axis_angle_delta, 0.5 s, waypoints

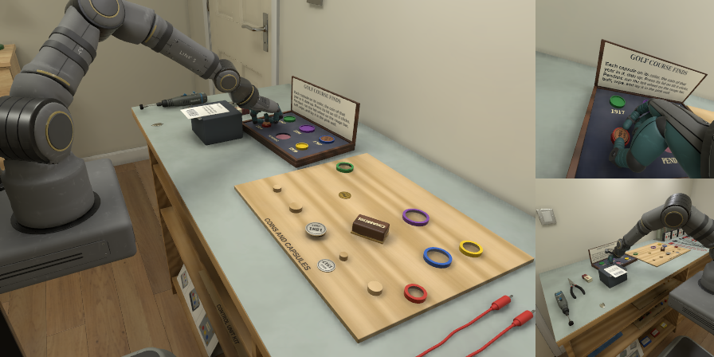R 602 240 24, 16 40 -90, 92 -39 0, 9, tips 14 23 91, 15 53 92, 5 37 57. Base. Camera 145 -716 456, 37 78 -50, 90 -43 0

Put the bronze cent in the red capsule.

position: 0.0 -0.1 -0.1; gripper: 1.3; thumb: 0.0 -0.3 0.0; index: 0.0 0.3 0.0; middle: 0.0 0.0 -0.1
base: 0.0 0.0 0.0
